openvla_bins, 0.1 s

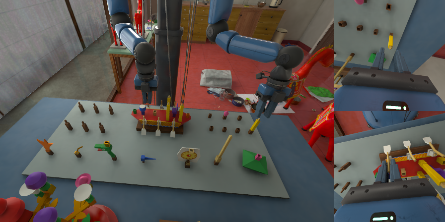R -89 -51 698, -4 72 69, 100 8 -2, 11. L 395 12 615, -5 85 53, 100 5 2, 29. Base. Camera 560, 4 -72 -69

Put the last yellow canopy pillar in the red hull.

128 128 128 128 128 128 20 128 129 128 128 128 128 79 128 128 128
